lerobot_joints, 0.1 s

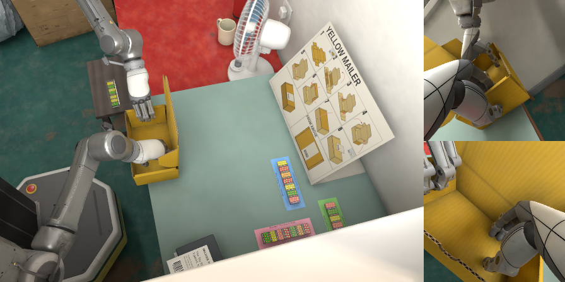R joints 13 23 -59 104 -9 -71 65, 496 -73 800, -1 1 -100, 100 7 -1, 40, tips 14 22 134, 25 77 135, 6 80 136, -11 79 131. L joints 48 50 -86 102 102 -20 -62, 500 98 819, 9 -24 -97, 7 97 -23, 17, tips 18 -43 132, 24 -76 135, 6 -77 135, -11 -76 131. Torso joints 864. Base. Camera 499 -553 1823, 17 43 -89, 96 -29 4
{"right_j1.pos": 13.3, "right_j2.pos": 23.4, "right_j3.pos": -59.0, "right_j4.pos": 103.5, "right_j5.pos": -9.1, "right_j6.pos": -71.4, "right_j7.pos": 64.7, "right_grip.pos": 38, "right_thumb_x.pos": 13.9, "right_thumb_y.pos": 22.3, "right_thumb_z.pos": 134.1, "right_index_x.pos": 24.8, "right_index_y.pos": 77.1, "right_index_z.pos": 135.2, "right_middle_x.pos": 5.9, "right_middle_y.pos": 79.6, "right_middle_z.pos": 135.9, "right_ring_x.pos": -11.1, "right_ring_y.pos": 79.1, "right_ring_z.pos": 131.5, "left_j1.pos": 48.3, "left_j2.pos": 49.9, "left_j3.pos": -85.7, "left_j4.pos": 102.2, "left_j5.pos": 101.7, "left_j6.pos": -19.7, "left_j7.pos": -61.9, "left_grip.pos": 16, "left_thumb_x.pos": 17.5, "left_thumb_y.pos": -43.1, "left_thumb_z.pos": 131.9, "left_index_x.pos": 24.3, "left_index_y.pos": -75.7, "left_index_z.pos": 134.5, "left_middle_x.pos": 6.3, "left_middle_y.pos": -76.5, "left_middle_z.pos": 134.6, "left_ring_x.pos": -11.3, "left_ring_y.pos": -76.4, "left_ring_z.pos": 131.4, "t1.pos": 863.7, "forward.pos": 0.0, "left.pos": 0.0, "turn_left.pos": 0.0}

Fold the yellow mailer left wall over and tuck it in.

{"right_j1.pos": 13.4, "right_j2.pos": 23.3, "right_j3.pos": -59.0, "right_j4.pos": 103.1, "right_j5.pos": -8.1, "right_j6.pos": -71.6, "right_j7.pos": 64.4, "right_grip.pos": 39, "right_thumb_x.pos": 13.7, "right_thumb_y.pos": 22.9, "right_thumb_z.pos": 134.4, "right_index_x.pos": 24.7, "right_index_y.pos": 78.5, "right_index_z.pos": 135.3, "right_middle_x.pos": 6.2, "right_middle_y.pos": 79.7, "right_middle_z.pos": 136.2, "right_ring_x.pos": -11.1, "right_ring_y.pos": 78.9, "right_ring_z.pos": 131.4, "left_j1.pos": 46.8, "left_j2.pos": 49.7, "left_j3.pos": -83.2, "left_j4.pos": 101.4, "left_j5.pos": 104.5, "left_j6.pos": -21.4, "left_j7.pos": -65.4, "left_grip.pos": 1, "left_thumb_x.pos": 17.5, "left_thumb_y.pos": -54.5, "left_thumb_z.pos": 127.4, "left_index_x.pos": 24.4, "left_index_y.pos": -68.1, "left_index_z.pos": 133.5, "left_middle_x.pos": 6.3, "left_middle_y.pos": -73.6, "left_middle_z.pos": 134.3, "left_ring_x.pos": -11.3, "left_ring_y.pos": -74.0, "left_ring_z.pos": 130.8, "t1.pos": 863.6, "forward.pos": 0.1, "left.pos": 0.0, "turn_left.pos": 0.0}
